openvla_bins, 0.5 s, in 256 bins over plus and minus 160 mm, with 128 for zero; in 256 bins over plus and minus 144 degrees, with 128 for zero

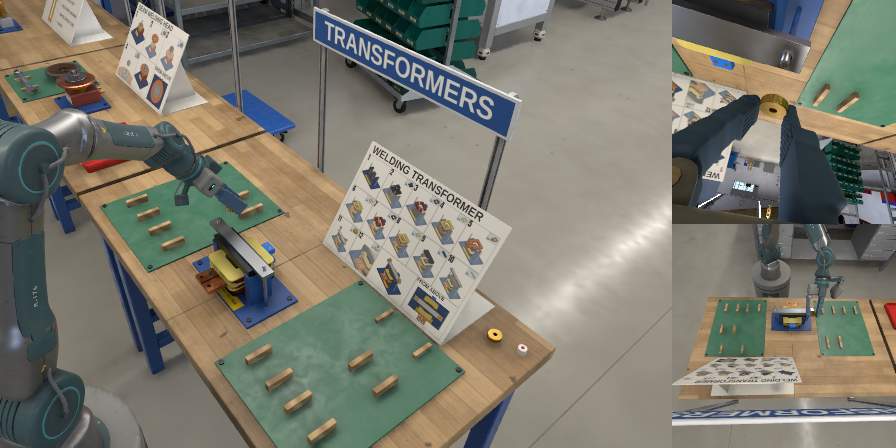R -249 -60 1280, 44 41 80, -60 -53 60, 30. Base. Camera 929, 4 -77 -63

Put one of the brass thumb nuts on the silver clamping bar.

106 139 115 128 127 127 59 128 128 128
